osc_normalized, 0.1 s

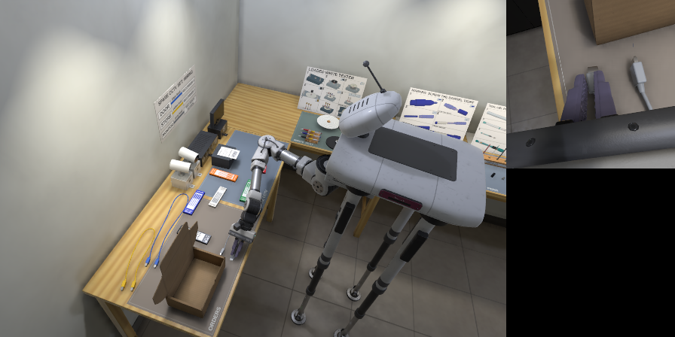R 487 389 27, -1 71 -71, 100 8 6, 10. Base. Camera 148 1035 1276, 29 -65 -70, -89 -45 6

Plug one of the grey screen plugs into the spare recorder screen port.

[-0.007, -0.001, 0.002, 0.000, 0.000, 0.000, 0.60, 0.000, 0.000, 0.000]
